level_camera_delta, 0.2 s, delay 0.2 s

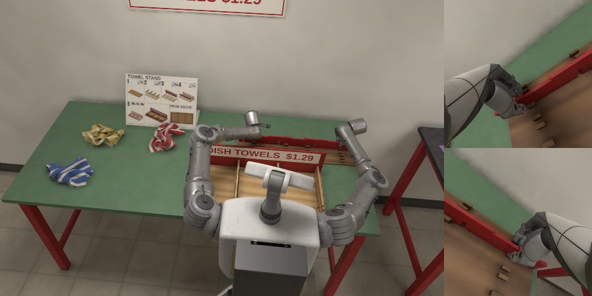R 669 1300 1395, 0 100 0, 11 0 99, 25, tips 15 30 135, 25 71 135, 7 71 136, -11 71 131. L 192 1301 1444, 0 100 0, -10 0 -100, 25, tips 15 -30 135, 25 -71 136, 6 -71 135, -11 -71 132. Base. Camera 1363, 1 70 72, 100 -1 0

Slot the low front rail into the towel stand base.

R499507501500500500501t500500500i500500500r500500500 L500508500500500500501t500501500i500500500 B500500500
